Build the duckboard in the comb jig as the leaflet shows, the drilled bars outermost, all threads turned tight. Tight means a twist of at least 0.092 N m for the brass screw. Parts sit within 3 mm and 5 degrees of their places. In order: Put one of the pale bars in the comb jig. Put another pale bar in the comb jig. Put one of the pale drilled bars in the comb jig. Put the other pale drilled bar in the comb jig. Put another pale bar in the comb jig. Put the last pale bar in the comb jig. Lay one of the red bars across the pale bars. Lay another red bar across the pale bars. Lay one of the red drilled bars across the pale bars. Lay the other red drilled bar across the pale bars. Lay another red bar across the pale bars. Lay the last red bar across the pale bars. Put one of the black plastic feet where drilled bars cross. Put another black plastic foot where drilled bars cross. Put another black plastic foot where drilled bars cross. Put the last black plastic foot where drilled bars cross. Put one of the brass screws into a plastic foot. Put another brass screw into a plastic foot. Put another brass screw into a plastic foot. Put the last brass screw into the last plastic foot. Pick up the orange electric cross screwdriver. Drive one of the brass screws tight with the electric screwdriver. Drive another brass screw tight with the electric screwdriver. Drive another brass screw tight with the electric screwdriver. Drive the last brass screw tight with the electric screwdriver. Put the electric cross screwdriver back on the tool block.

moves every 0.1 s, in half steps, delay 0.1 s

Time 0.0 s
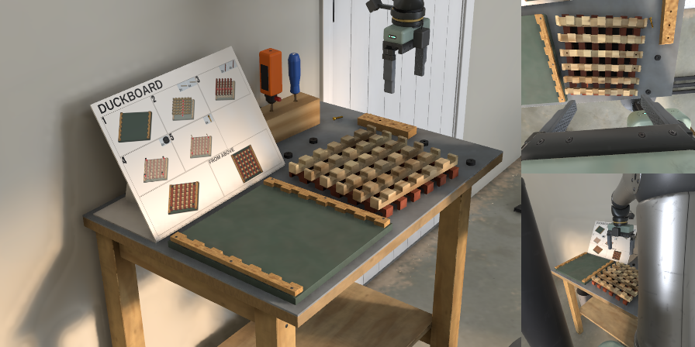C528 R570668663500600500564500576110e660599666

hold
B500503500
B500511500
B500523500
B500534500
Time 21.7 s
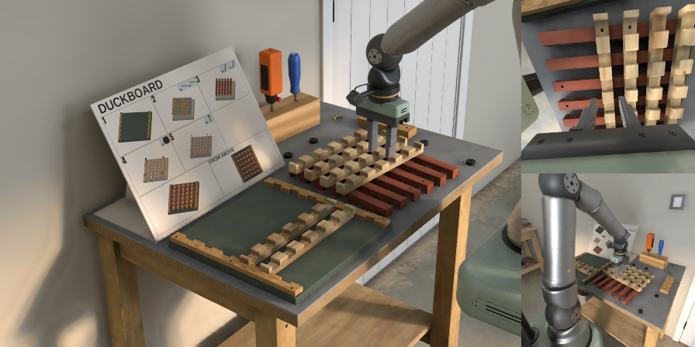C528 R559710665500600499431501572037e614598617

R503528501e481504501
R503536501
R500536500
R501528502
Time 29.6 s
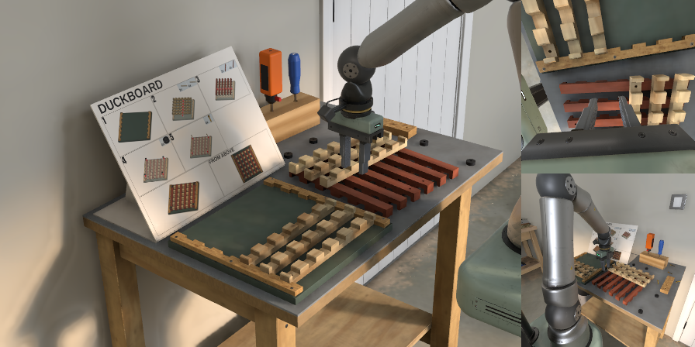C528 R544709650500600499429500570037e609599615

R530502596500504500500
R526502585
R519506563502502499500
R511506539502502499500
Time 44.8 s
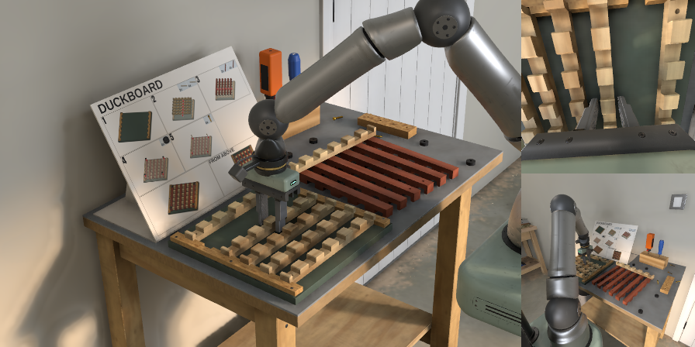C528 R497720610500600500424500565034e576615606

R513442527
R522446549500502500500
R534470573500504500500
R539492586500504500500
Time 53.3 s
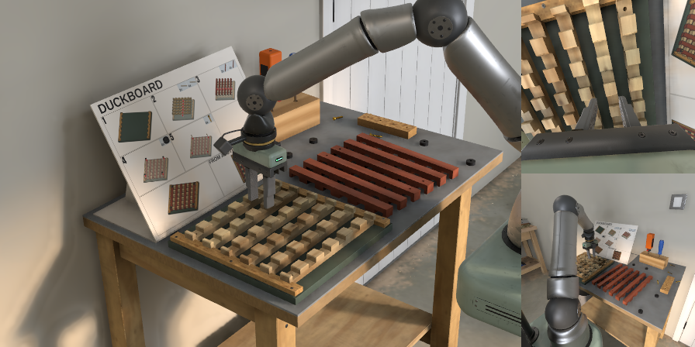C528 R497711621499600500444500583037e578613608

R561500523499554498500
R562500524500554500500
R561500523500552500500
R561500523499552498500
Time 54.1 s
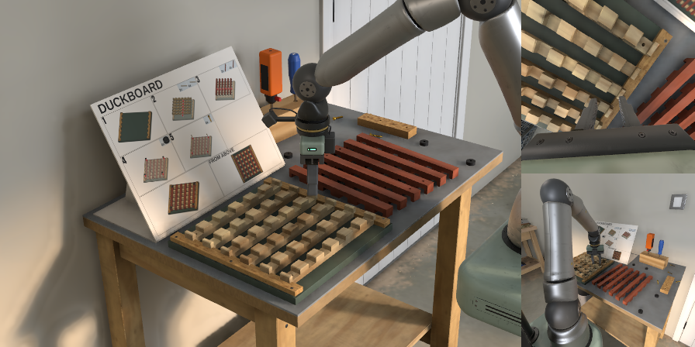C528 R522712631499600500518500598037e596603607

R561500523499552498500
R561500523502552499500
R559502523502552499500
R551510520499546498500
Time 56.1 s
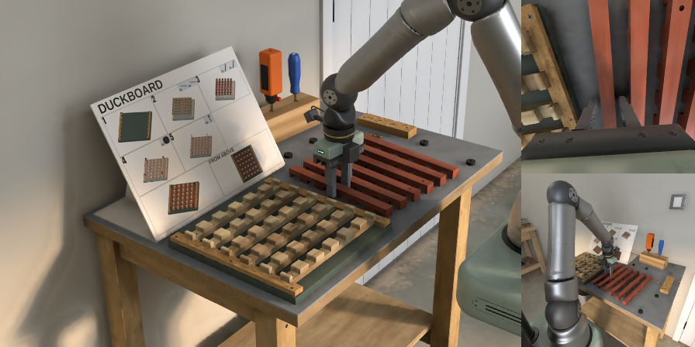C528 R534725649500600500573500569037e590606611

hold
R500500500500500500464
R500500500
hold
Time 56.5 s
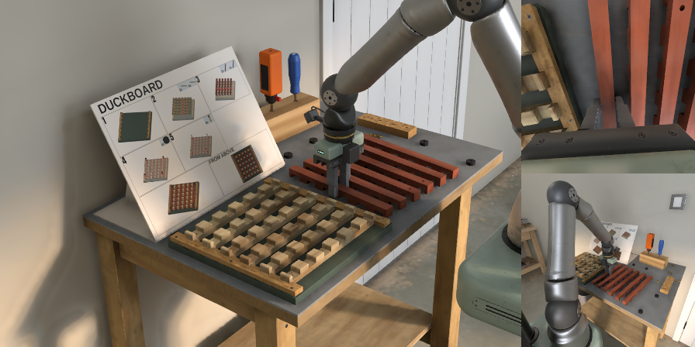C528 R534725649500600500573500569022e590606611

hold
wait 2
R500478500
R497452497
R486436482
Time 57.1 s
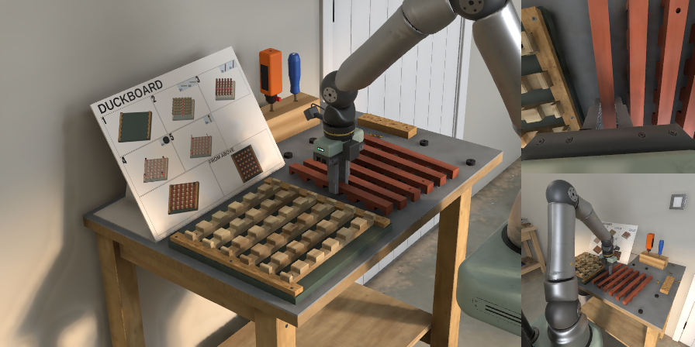C528 R534720649500600500573500569022e593604610

R472436462500498500500
R454458439500496500500
R440488423500494500500
R433504415
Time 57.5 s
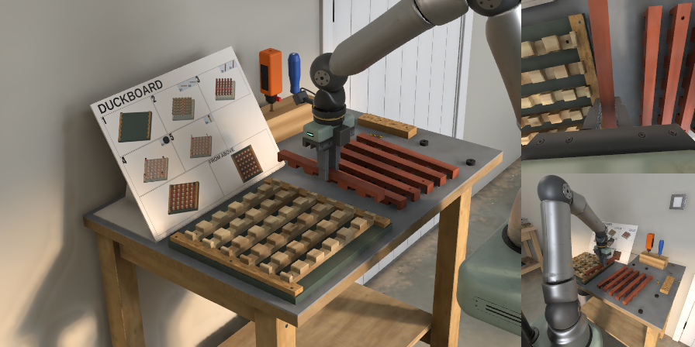C528 R524711637500600500571500571022e594603606

R432502413500496500500
R433502415500494500500
R433504415500494500500
R434502412498494501500e459526463
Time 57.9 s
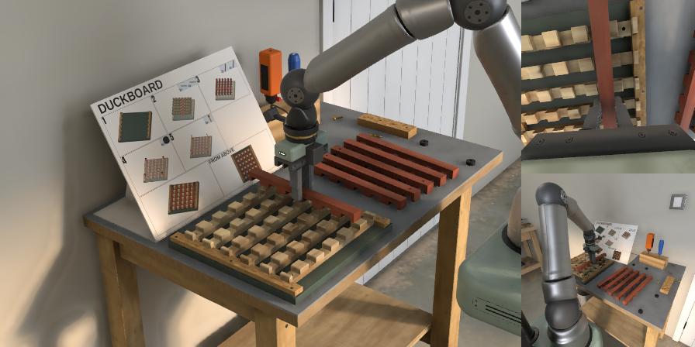C528 R510711618501600500568499573022e586608600

R434502412
R435502414500496500500
R437502420500494500500
R450502436
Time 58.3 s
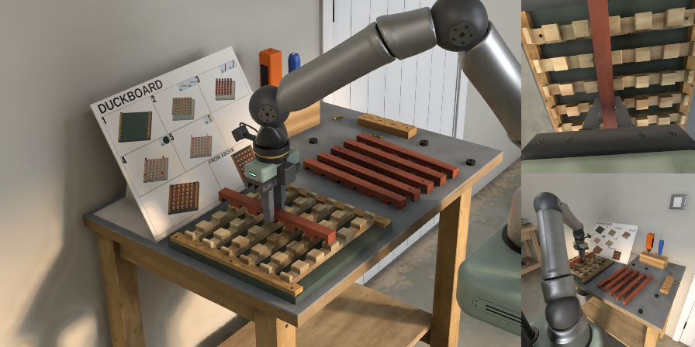C528 R495712599501600500565499576022e576615592

R467502457501498502500
R483500479
hold
hold
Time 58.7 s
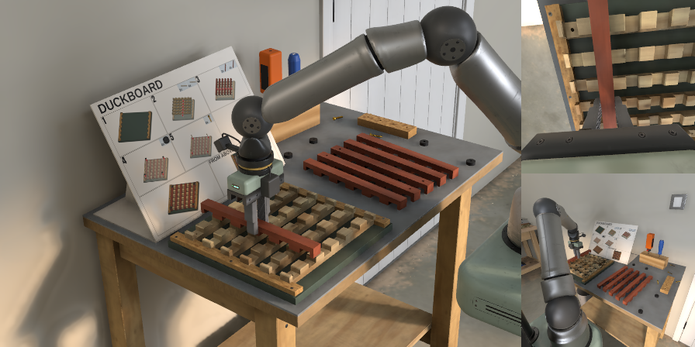C528 R490712593500600500565500576022e573618589

hold
hold
hold
R501500502
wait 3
R498512501
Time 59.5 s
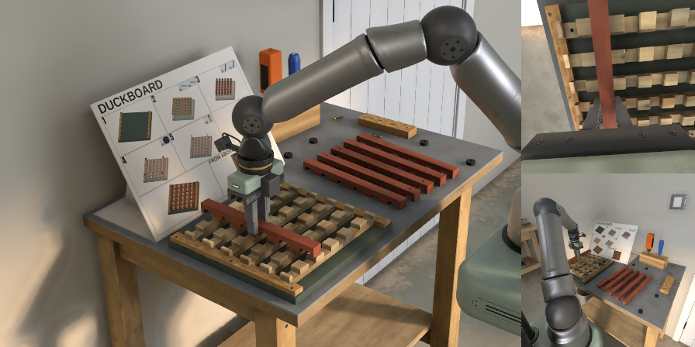C528 R491712593500600500565500576022e574618589

R498522501
R498526501
R500522500
R500520500
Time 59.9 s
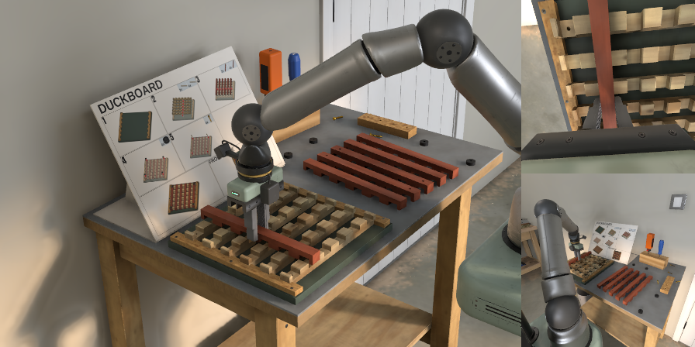C528 R490717593500600500565500576022e572619589

R500520500
R499518498
R500518500
hold
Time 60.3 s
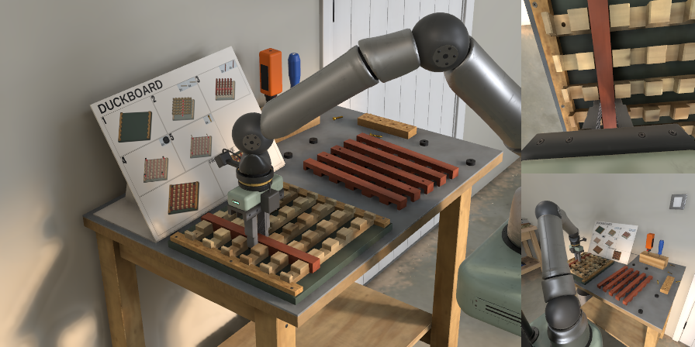C528 R490721593500600500565500576022e570621589

R500504500
hold
hold
R500500500
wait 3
R500500500500500500512
R500502500
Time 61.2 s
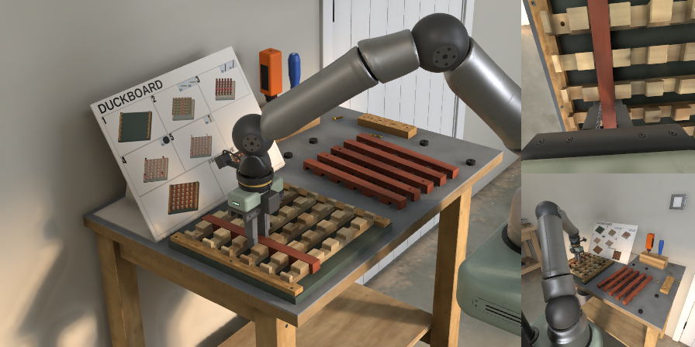C528 R490721593500600500565500576033e570621589

R500504500
hold
hold
R500498500
R500490500
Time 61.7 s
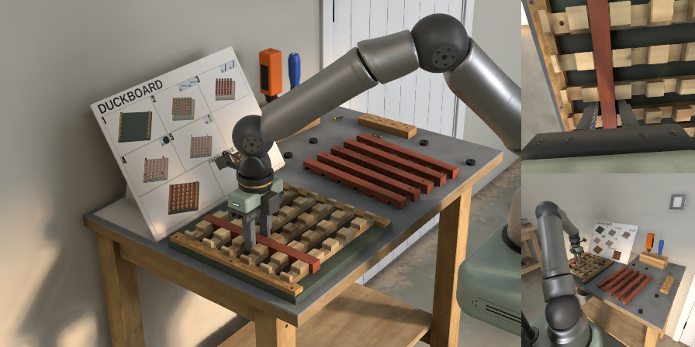C528 R490722593500600500565500576034e570621589

R500470500
R510456509500500500503
R534456531500502500500
R558466552
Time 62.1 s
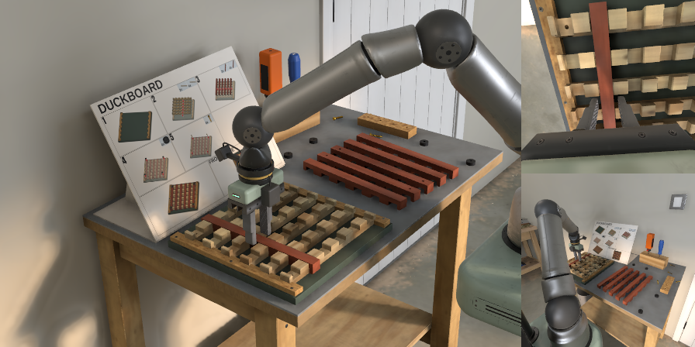C528 R492715595500600500565500576037e575616591

R571482564500504500500
R577496568
R580500569500504500500
R580500569499504498500
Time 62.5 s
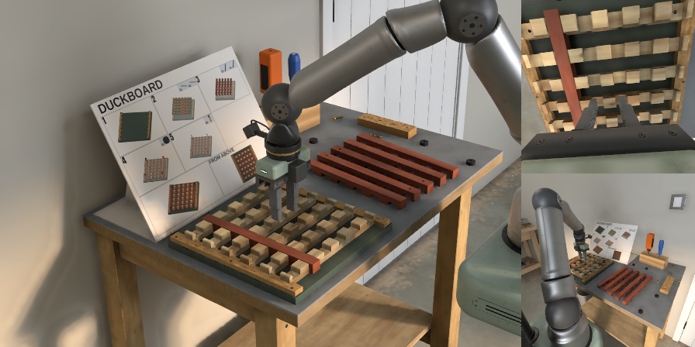C528 R508711609499600500567500575037e588607598

R578500570499504498500
R578500570502506499500
R580500569
R580500569499504498500
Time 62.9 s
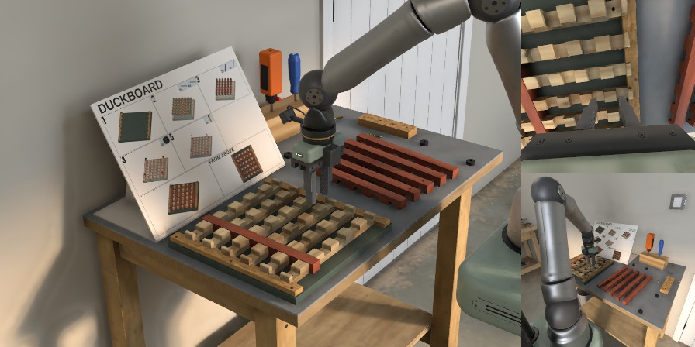C528 R526711624499600500569500572037e599601604

R578500570
R577500568500504500500
R577502568502504499500
R568506561502504499500
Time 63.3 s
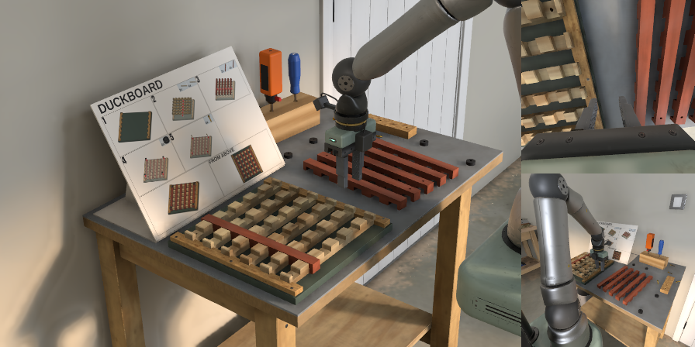C528 R545712641500600500572500570037e610598609

R546518539
R524522521
R508514510
R503504503
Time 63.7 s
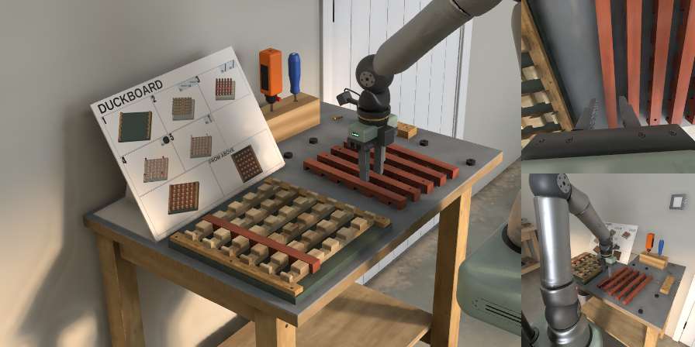C528 R552715647500600500572500569037e610598610

hold
hold
hold
R489500511
R476502525
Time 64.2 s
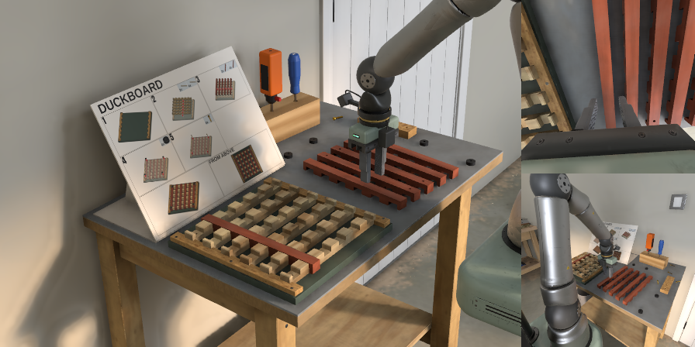C528 R552715647500600500572500569037e609598610

R462510539e444516506
R456518546e432524508
R469532534
R486540519
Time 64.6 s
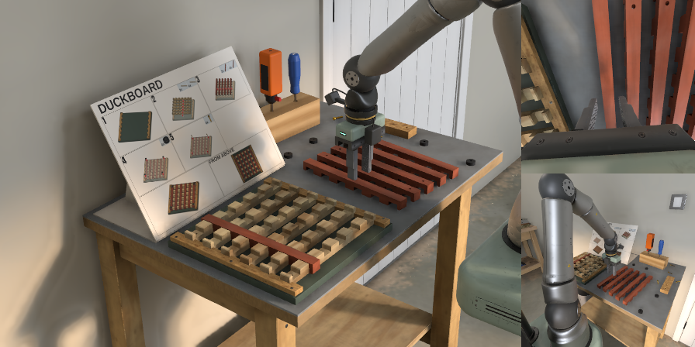C528 R543719656500600500572500569037e597603612

R496534506
R498524501
hold
hold
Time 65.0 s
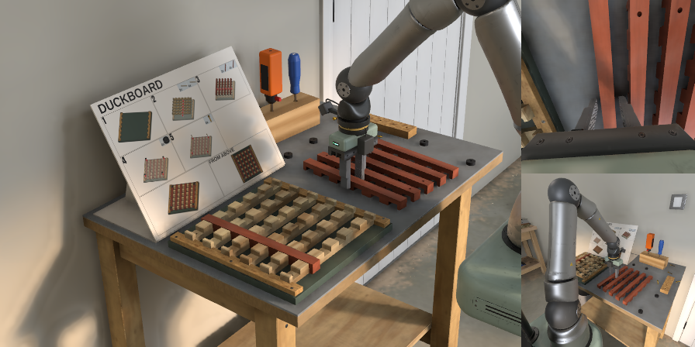C528 R543725657500600500572500569037e593605614

hold
R500500500500500500464
hold
hold
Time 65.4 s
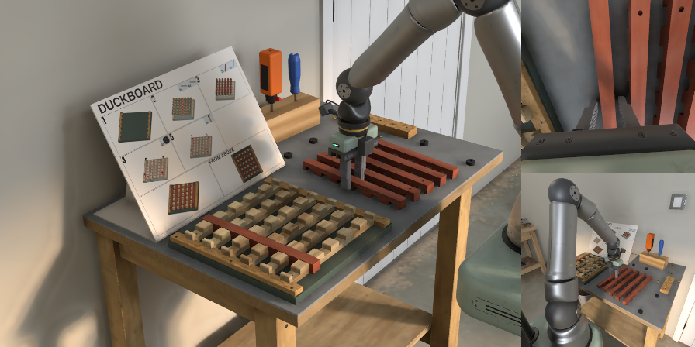C528 R543725657500600500572500569021e593605613

hold
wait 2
R500478500
R498454496
R486436482
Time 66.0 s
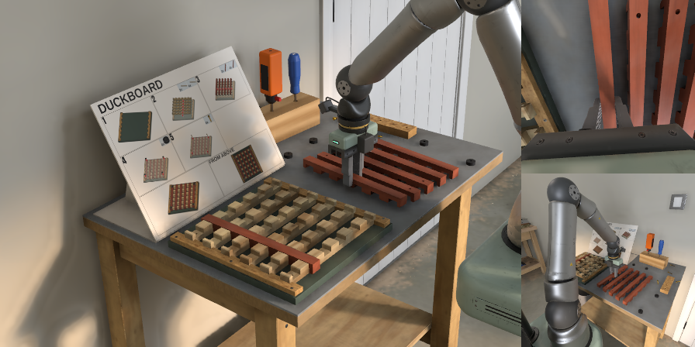C528 R543720657500600500572500569022e596603613

R470434465500498500500
R452458442500496500500
R439488425500496500500
R431502416499496498500
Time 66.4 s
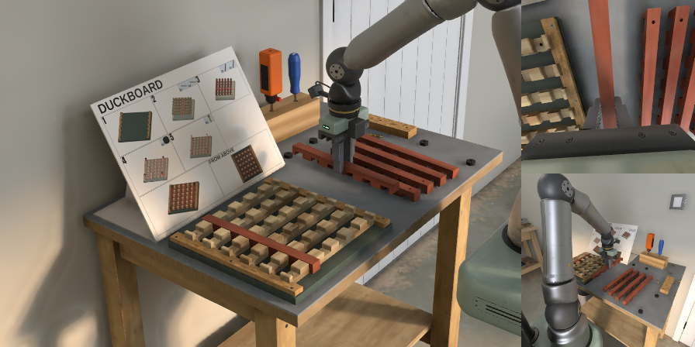C528 R533711645500600501571500571022e599602608

R431502416500494500500
R431502416499494503500
R431502416498496501500
R433502415500496500500e460520465
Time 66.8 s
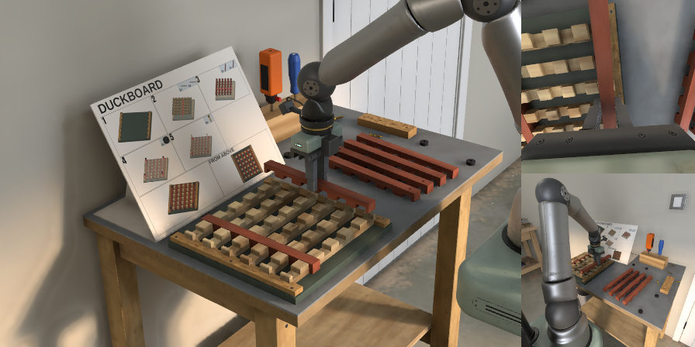C528 R518711626500600500568500573022e591605603

R431502416500494500500e459524463
R434502417498494501500
R436504422498496501500
R450502436501496502500
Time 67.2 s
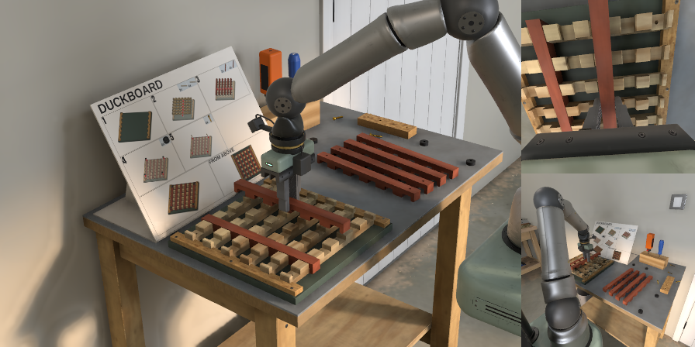C528 R503712608501600500565500576022e582611595

R465500456
R483498479
hold
hold
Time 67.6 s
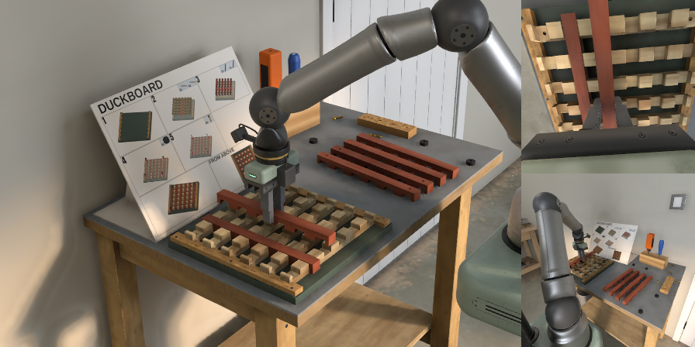C528 R498712602500600500564500576022e579613593

R501500502
R501502502
R500512500
R498522501
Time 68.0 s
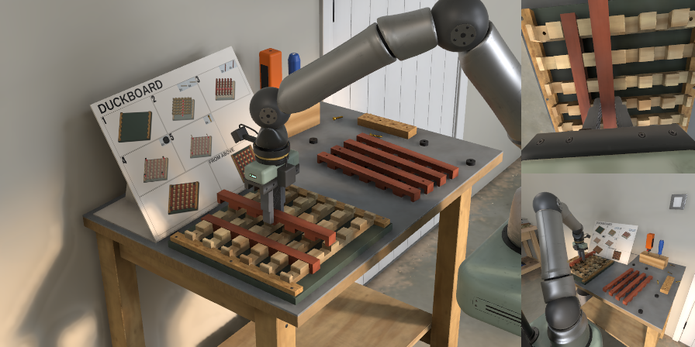C528 R498713602500600500564500576022e578613593

R498524501
R500520500
R500520500
R500522500
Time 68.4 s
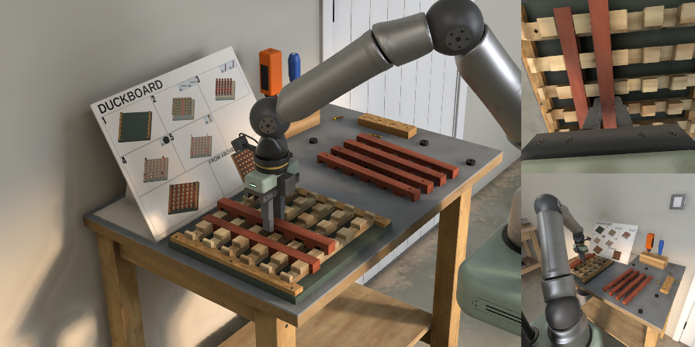C528 R498718602500600500564500576022e576615593

R500520500
R500516500
R500508500
R500504500
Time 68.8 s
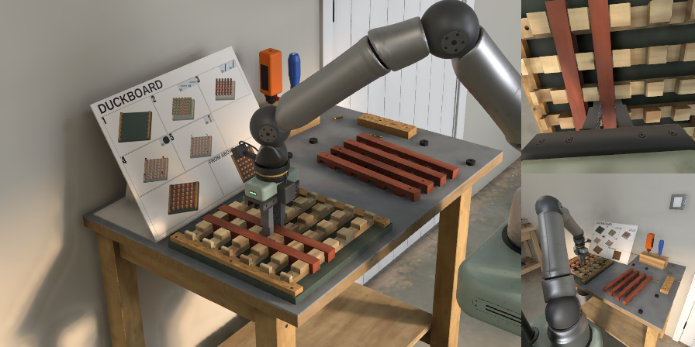C528 R498721602500600500564500576022e575616593

hold
hold
R500500500
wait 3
R500500500500500500512
R500502500
hold
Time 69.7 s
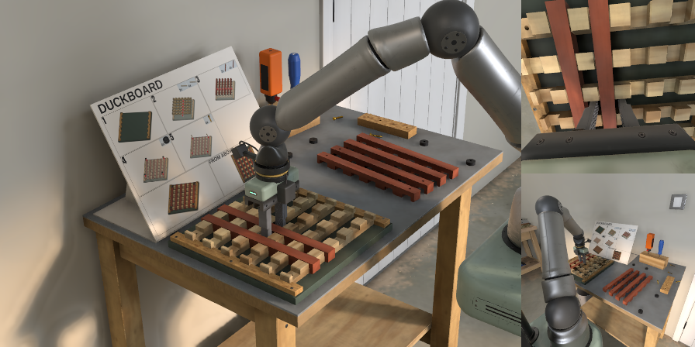C528 R498721602500600500564500576034e575616593

hold
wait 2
R500492500
R500472500
R510456509500500500503
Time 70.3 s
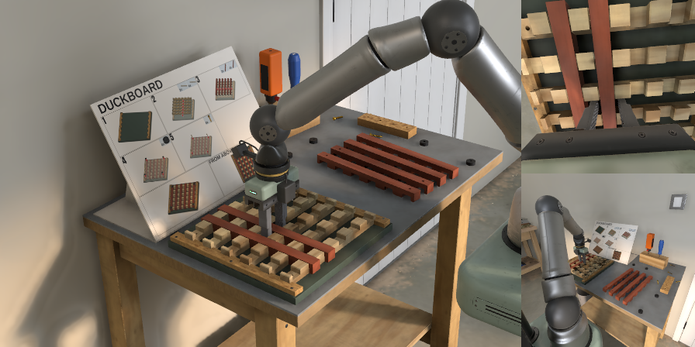C528 R498719602500600500564500576034e576615593

R534456529500502500500
R557466550
R572482561500504500500
R578496565499504498500
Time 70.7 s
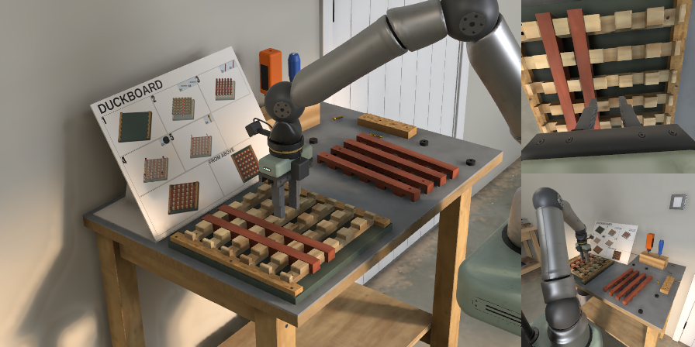C528 R509711612499600500566500575037e587608597

R579500567499504498500
R577500568500504500500
R579500567500504500500
R579500567500504500500
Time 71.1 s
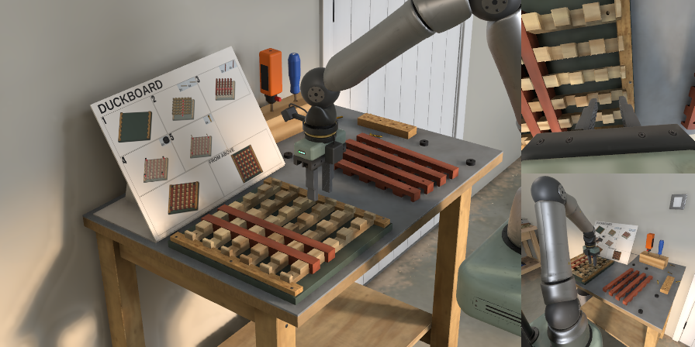C528 R527711627499600500568501573037e598602604

R579500567501504497500
R581500566501504497500
R579500567500506500500
R579500567
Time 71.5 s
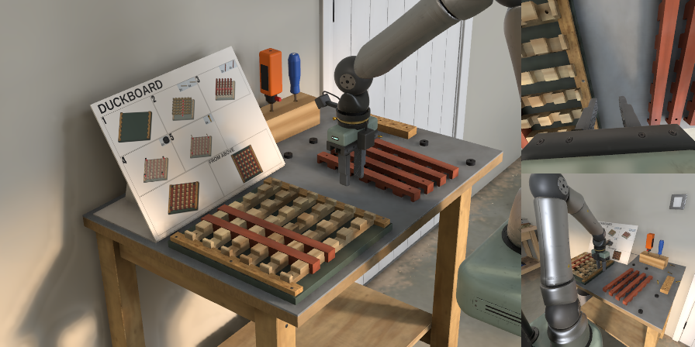C528 R547711644499600500571501570037e609598608

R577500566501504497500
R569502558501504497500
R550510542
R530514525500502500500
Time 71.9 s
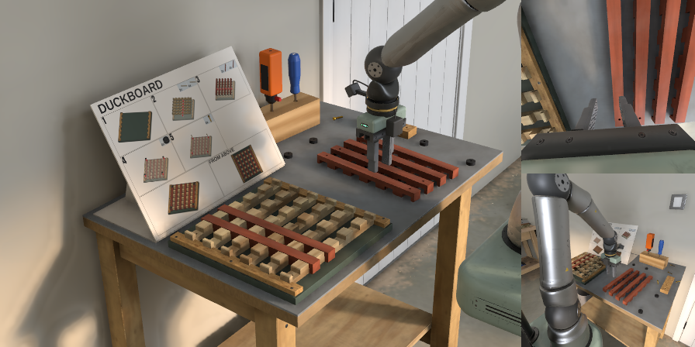C528 R559712654500600500572500569037e615597611

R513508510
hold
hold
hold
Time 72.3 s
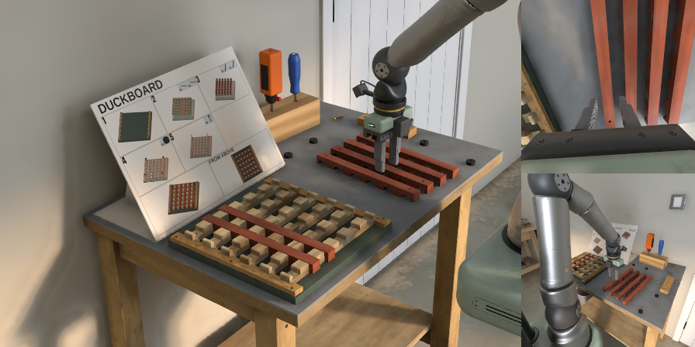C528 R561713655500600500573500569037e615597612

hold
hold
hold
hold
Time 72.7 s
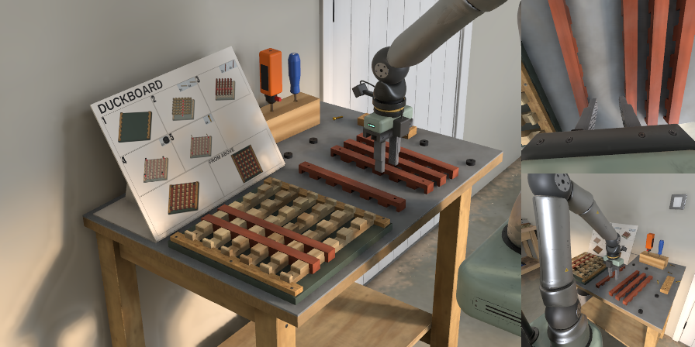C528 R561713655500600500573500569037e615597612

hold
hold
R489492489
R475486476
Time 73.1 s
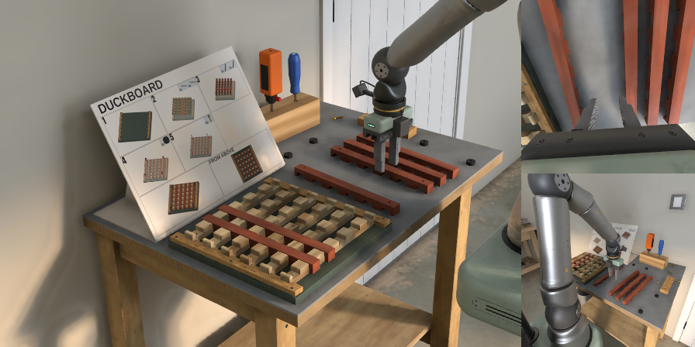C528 R559712653500600500573500569037e616597611

R457490453500498500500
R442498437500496500500
R449508445
R469514465
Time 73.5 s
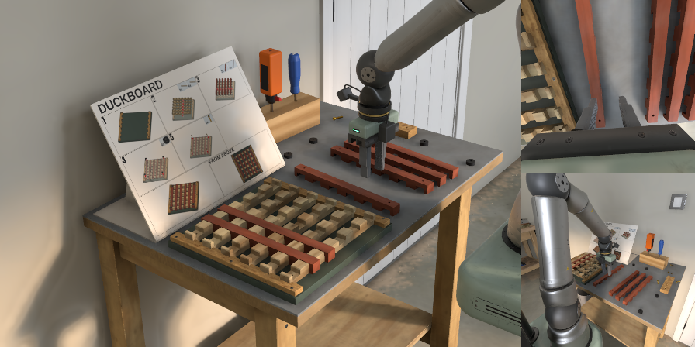C528 R549712643500600500571500570037e612598609

R485508485
hold
R499500498
hold
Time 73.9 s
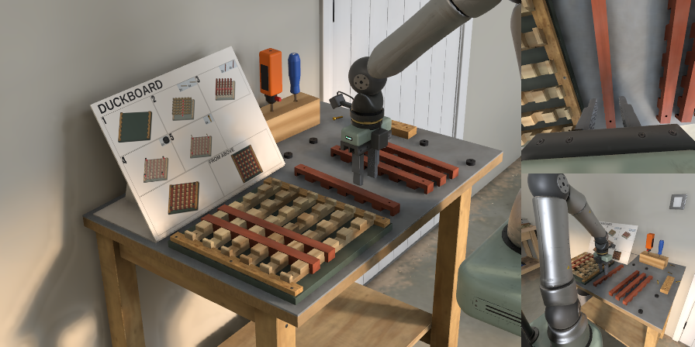C528 R547713641500600500572500570037e610598609

R499500503
R488500513e481504495
R476504525
R461510537
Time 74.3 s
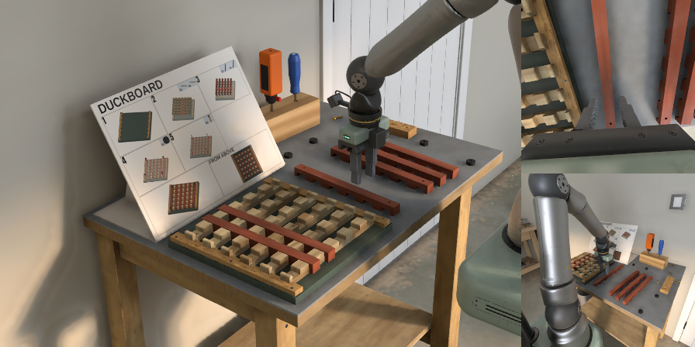C528 R545714644500600500571500570037e606599608

R454518547
R466532533
R485542515
R496534506
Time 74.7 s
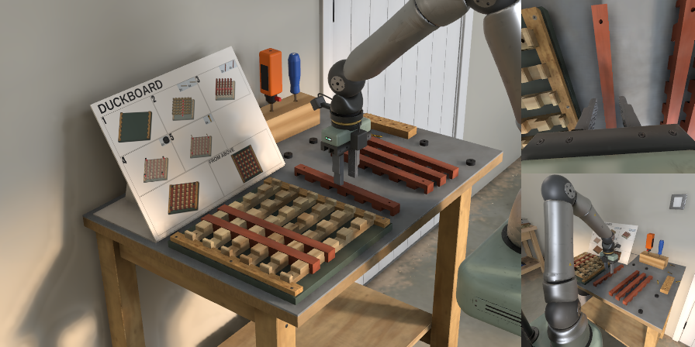C528 R538720650500600500571500570037e594603611

R501524502
hold
hold
R500500500
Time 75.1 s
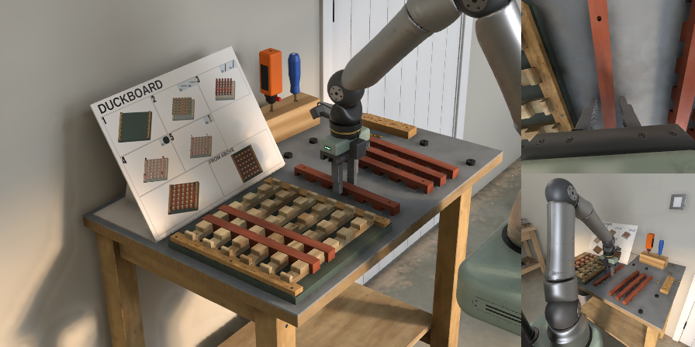C528 R538723651500600500572500570037e593604611

R500500500500498500464
hold
R500500500500500500500
hold
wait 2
